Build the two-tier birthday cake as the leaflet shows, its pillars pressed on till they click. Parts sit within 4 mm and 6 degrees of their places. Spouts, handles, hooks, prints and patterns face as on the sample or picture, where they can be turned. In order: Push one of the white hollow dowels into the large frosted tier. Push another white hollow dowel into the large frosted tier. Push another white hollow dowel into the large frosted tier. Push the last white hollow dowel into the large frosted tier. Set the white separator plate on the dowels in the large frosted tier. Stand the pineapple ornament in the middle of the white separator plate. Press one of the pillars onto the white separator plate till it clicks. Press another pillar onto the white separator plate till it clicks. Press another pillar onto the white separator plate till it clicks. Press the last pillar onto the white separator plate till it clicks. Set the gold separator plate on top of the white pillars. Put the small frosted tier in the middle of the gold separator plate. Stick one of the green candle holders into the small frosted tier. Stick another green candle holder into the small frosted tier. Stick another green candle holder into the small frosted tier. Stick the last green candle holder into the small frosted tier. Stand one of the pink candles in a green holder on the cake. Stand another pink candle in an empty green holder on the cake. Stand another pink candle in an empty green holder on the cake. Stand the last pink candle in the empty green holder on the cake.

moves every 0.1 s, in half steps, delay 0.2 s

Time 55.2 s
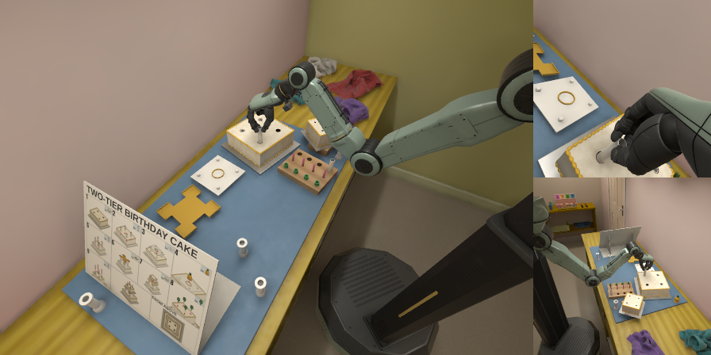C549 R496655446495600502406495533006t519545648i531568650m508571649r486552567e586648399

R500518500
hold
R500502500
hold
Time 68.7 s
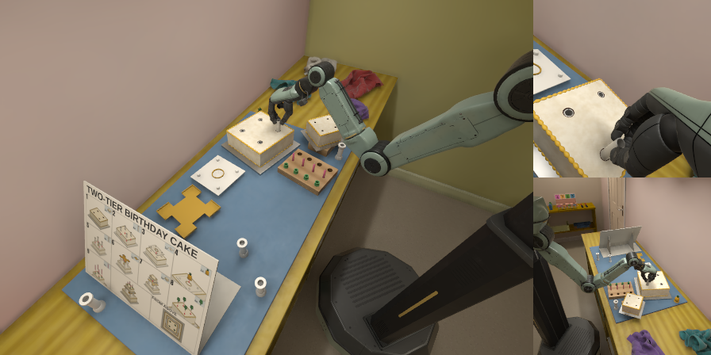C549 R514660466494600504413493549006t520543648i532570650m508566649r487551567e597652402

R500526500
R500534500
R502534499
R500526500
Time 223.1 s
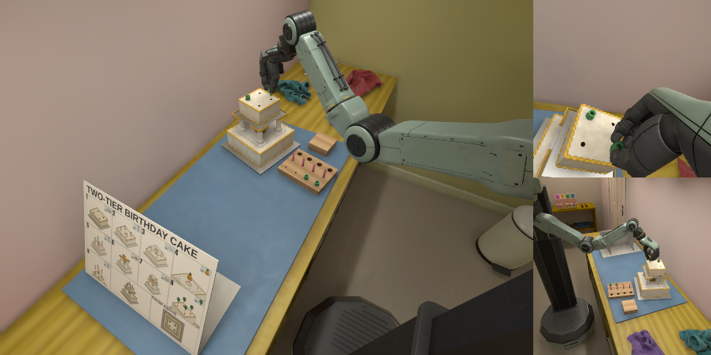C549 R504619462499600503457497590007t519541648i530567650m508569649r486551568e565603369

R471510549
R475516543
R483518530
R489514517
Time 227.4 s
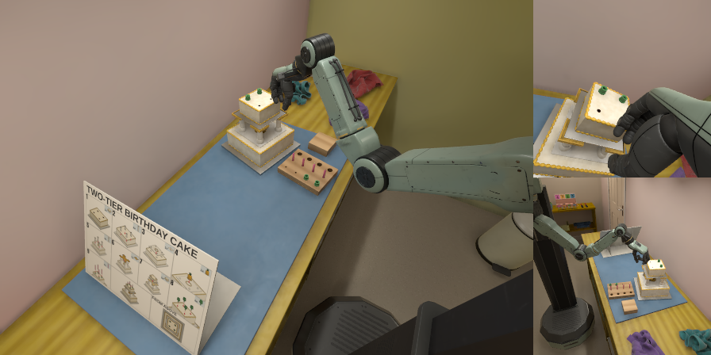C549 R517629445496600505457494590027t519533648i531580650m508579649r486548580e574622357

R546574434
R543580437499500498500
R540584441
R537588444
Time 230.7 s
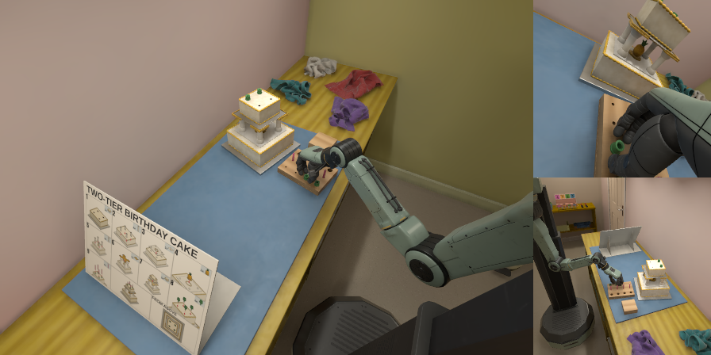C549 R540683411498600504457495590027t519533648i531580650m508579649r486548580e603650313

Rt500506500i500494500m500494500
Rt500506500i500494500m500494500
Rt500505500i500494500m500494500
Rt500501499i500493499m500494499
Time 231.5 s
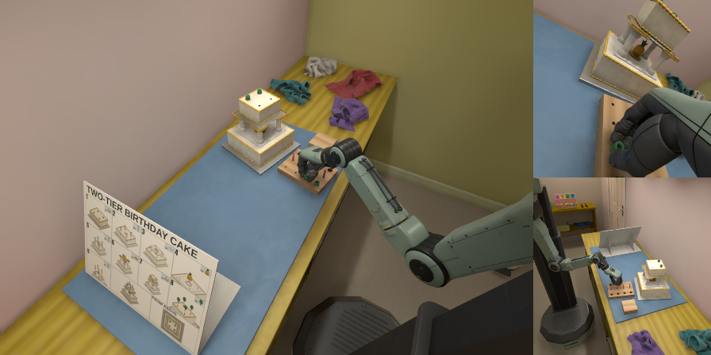C549 R540683411498600504457495590010t519539649i531568650m508568650r486548580e603650313

R500472500i499493498r500500496
R500454500t501512497r500500497
R499440503r500501497
R496424506r500501497
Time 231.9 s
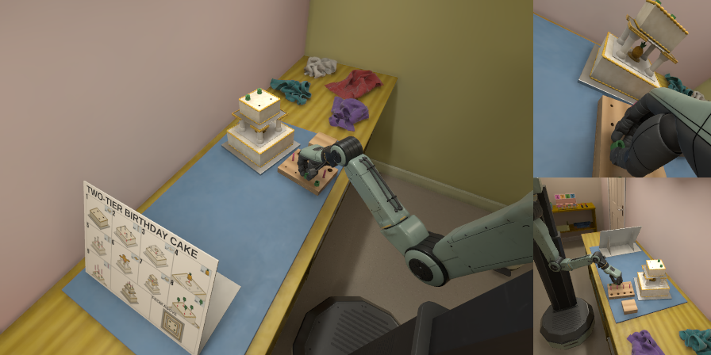C549 R540681411498600504457495590008t520543648i531569650m508569650r486548575e603650314

R489408510
R481400518t500511496r500501497
R474400527
R467402533
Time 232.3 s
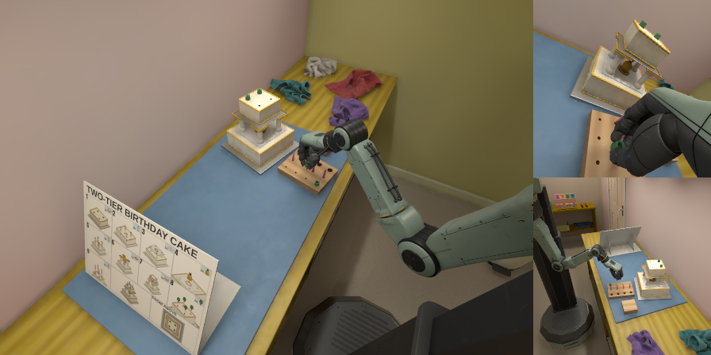C549 R539664412498600505457495590007t520543649i531569650m508569650r486549571e598648320

R461406540r500502498
R454412544
R448418549
R443426555
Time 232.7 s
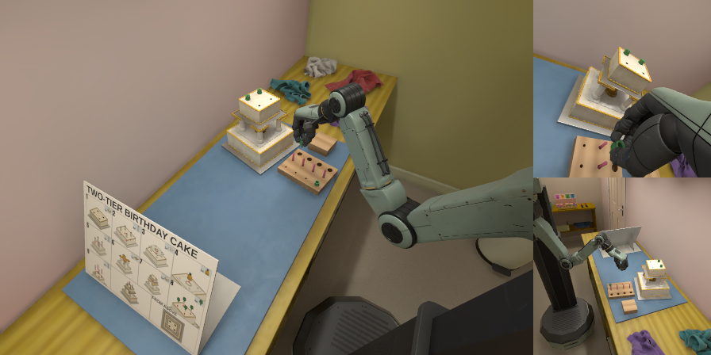C549 R533645418498600504457495590007t520543648i531568650m508569650r486550569e587641336

R439434561
R434444565
R431456568
R428470571
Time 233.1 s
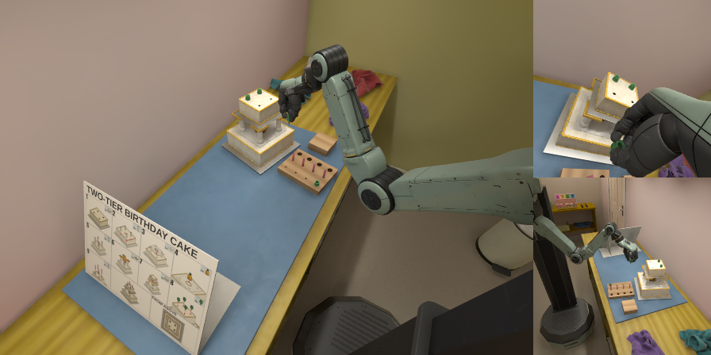C549 R519626431499600504457496590007t520543648i531568650m508569650r486552567e575627351

R428486571
R437502561
R451512548
R467516533
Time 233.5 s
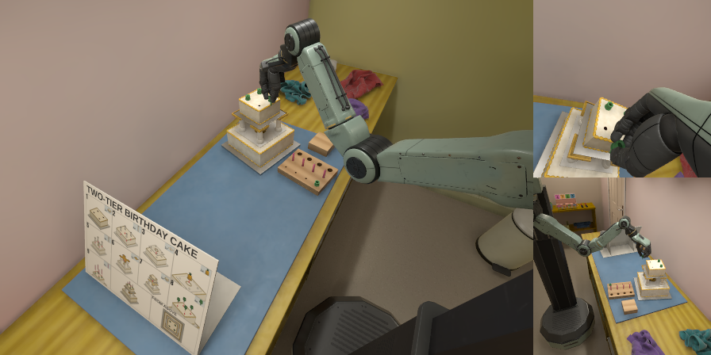C549 R504619446499600503457497590007t520543648i531568650m508569650r486552567e564611362

R481516518
R492512507
R497506503
hold
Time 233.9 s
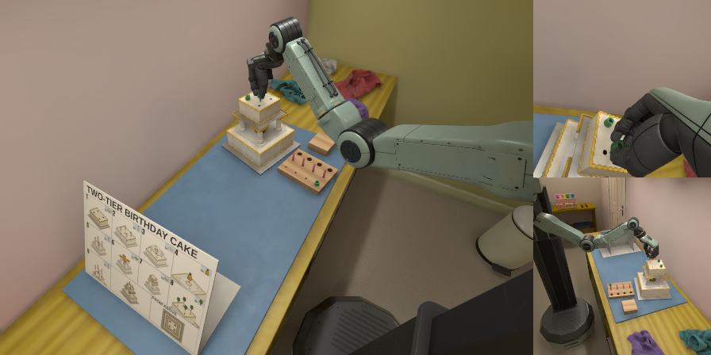C549 R496621454499600503457497590007t520543648i531568650m508569650r486552567e561603366

hold
hold
Rt500511497i498493497
hold
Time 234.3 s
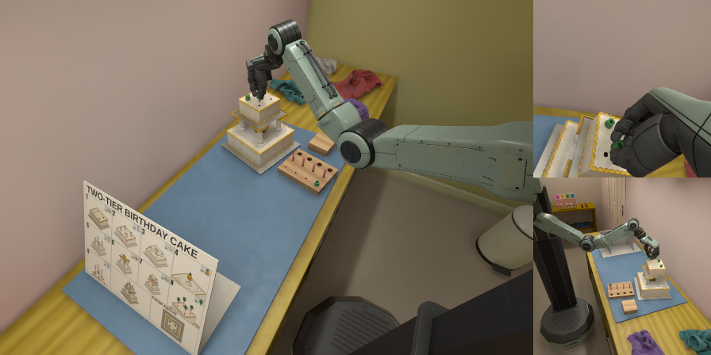C549 R495622455498600504457495590007t520543648i531568650m508569650r486552567e561604365

hold
hold
R499510498
R499518498
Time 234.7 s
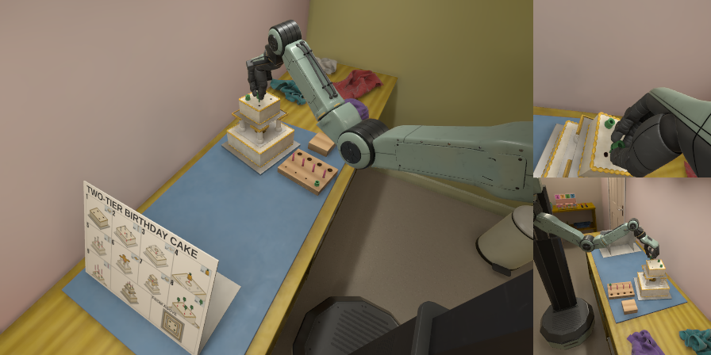C549 R495622455498600504457495590007t519542648i531568650m508569650r486552567e561604365

R500520500
R500516500
R500516500
R500516500
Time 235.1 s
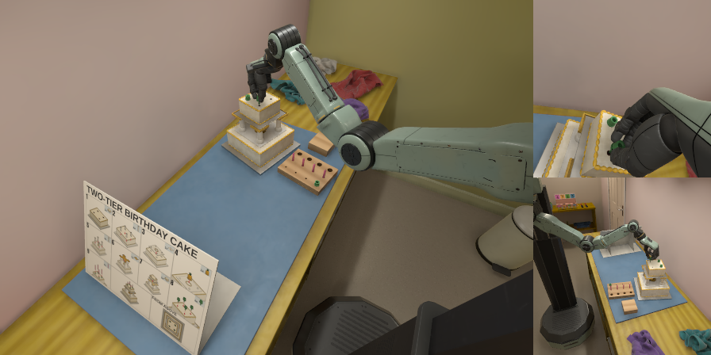C549 R495626455498600504457495590007t519542648i531568650m508569650r486552567e561605365

R500520500
R500522500
R500520500
R500518500
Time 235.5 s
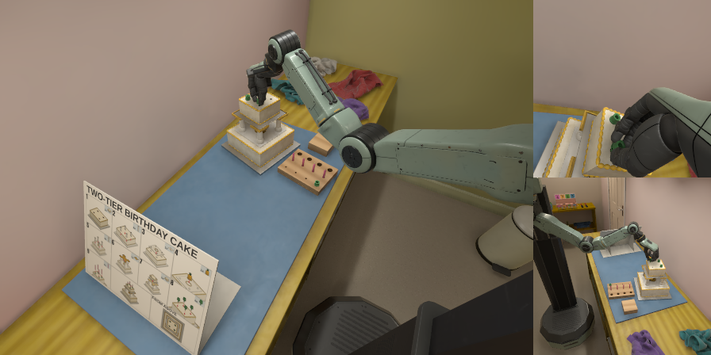C549 R495629455498600505457495590007t519542648i531568650m507569650r486552567e562606364

hold
hold
Rt500509498i499495499m500495498
R500504500t500503499i500498499m500498499
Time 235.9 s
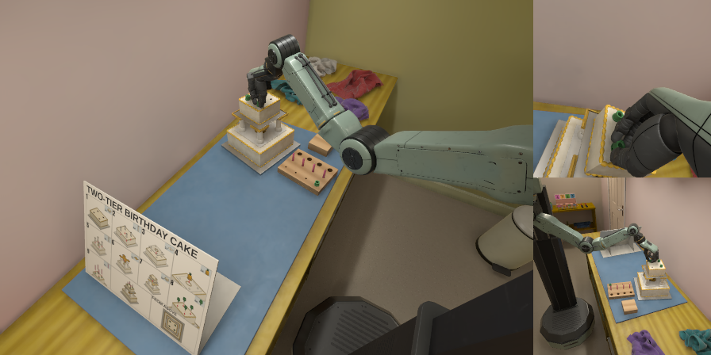C549 R495631455498600505457495590007t519542648i531568650m507569650r486552567e562607364

R502502499t500499500i500500499m500501500
R502500499i500501500
R500498500t500499500m500501500
R500494500t500499500i500501500m500501500
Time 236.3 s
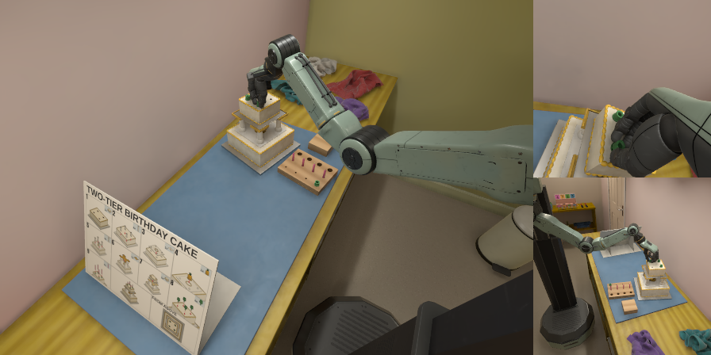C549 R495631455498600504457495590010t519541649i531569649m507570650r486552567e562607364

R500480500t500497500i500503500m500503500
R501462497t500494500i500508500m500508500r500498503
R509454490t500493500i499509500r500497507
R519454482t501496500r500497508
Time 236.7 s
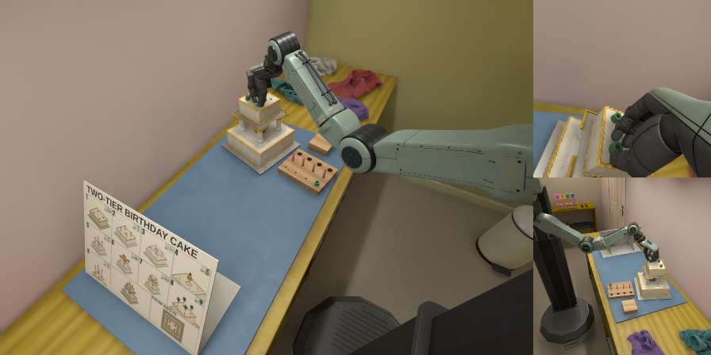C549 R495628455498600504457495590015t519539649i531572650m508573650r486552567e562606364

R538468465i500502500r500499507
R557484445m501500500r500500505
R570506434r500500504
R575520430
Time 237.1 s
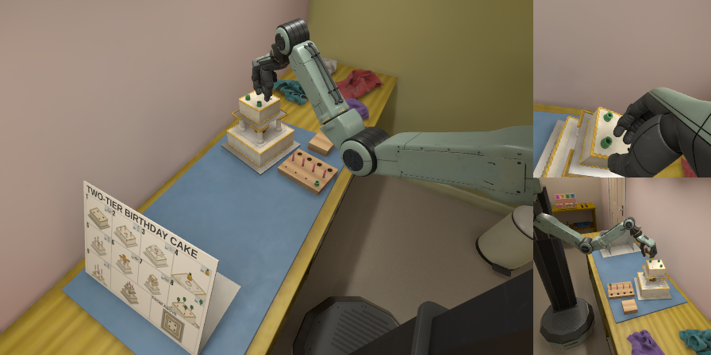C549 R501620449498600505457495590027t520533649i531579650m508579650r486549577e563608363

R575536430
R571548433
R568556435
R565562438
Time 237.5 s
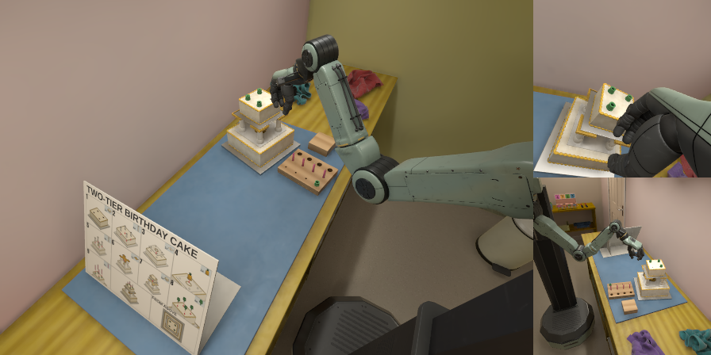C549 R515624436497600505457494590026t520533649i531579650m508579650r486548580e572624354

R562568441
R558572445
R555578448
R552582451
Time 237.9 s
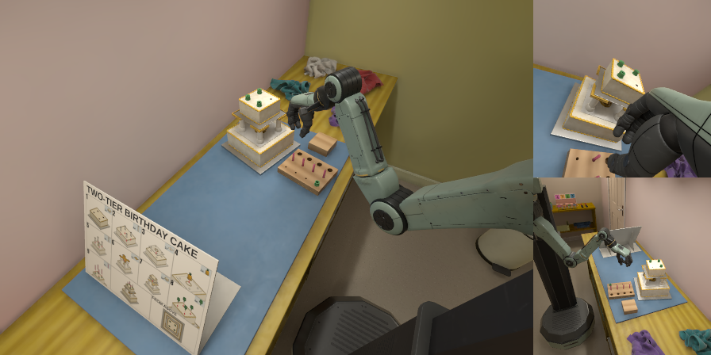C549 R531639420498600505457494590026t520533649i531579650m509579650r486548580e584637340

R547584455
R544586458
R539588462
R533586469
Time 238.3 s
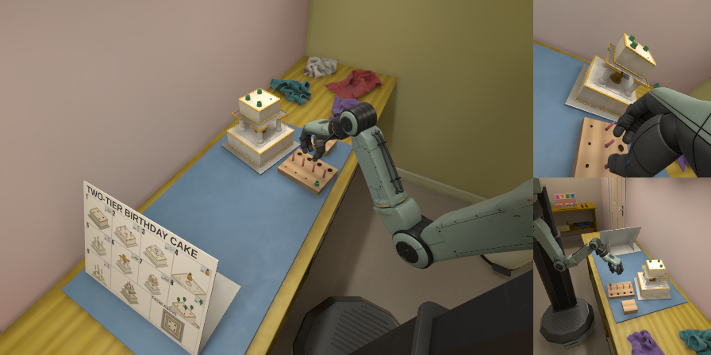C549 R542657410498600505457495590026t520533649i531579650m509579650r486548580e597647323

R522570479
R514552486
R508534493
R505520496
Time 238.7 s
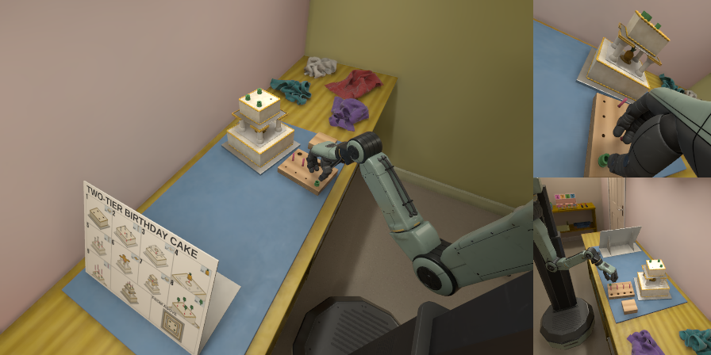C549 R548674404498600504457495590026t520533649i531579650m508579650r486548580e606651309

R501510497
hold
R500500500
hold
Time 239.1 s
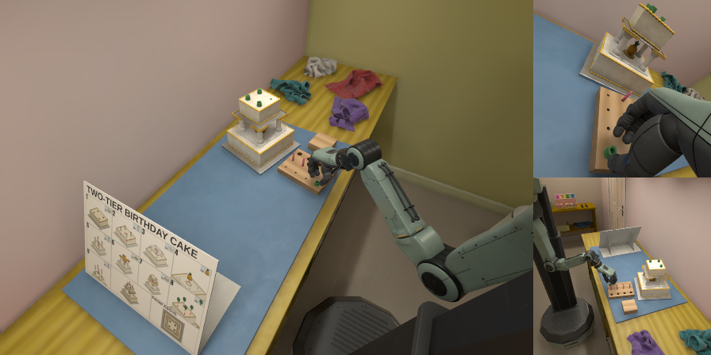C549 R549678403498600504457495590026t520533649i531579650m508579650r486548580e608651306

hold
R500508500
R501518502
R502522499
R502520499
R500516500
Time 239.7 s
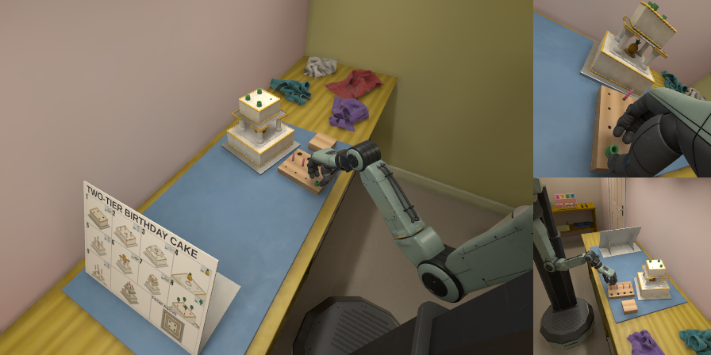C549 R549680403498600504457495590026t520533649i531579650m508579650r486548580e608651305

R500512500
hold
hold
hold
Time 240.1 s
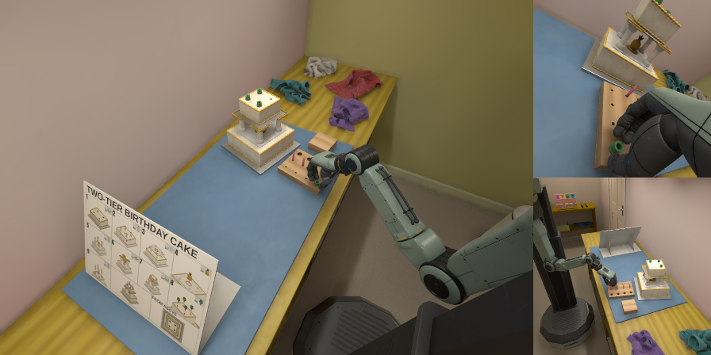C549 R549683403498600504457495590026t520533649i531579650m508579650r486548580e609652304

Rt500503500i500497500m500496500
Rt500505500i500496500m500494500
Ri500495500m500494500
Rt500504500i500495500m500494500
Rt500504500i500495500m500494500
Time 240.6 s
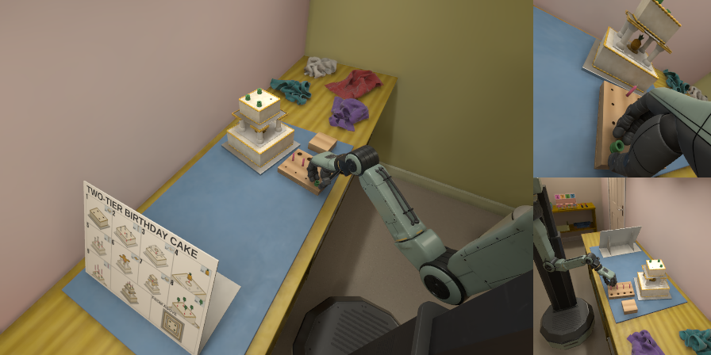C549 R549683403498600504457495590023t520535649i531577650m509577650r486548580e609652304

Rt500504500i500495500m500494500
Rt500502500i500495500m500494499
Ri499499500m500498499
Rt500508498i499498499m499497498r500500498
